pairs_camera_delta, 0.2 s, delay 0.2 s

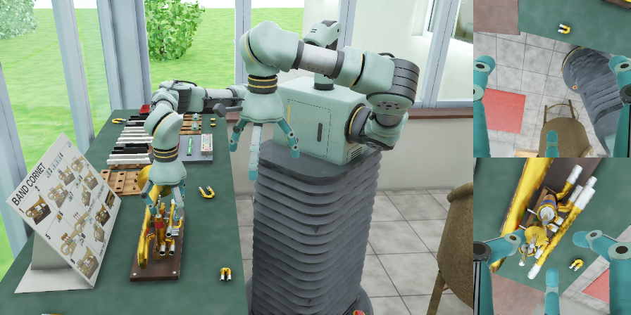R -176 136 1069, -1 91 42, 100 -2 6, 62, tips 0 -42 147, 32 19 146, -32 19 146. L 52 -1 882, 0 90 43, -73 -29 62, 142, tips 0 82 147, 71 -41 147, -71 -41 147. Base. Camera 735, 0 -90 -43

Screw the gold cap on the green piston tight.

R: position x=-6 y=-12 z=+26 rotation rx=+0.2 ry=+0.5 rz=-0.2 grip=-6 thumb thumb_x=+0 thumb_y=+8 thumb_z=-1 index index_x=+0 index_y=+0 index_z=+0 middle middle_x=+0 middle_y=+0 middle_z=+0 | L: position x=+0 y=-1 z=+1 rotation rx=+0.0 ry=+0.0 rz=-0.1 | base forward=+0 left=+0 turn_left=+0.0
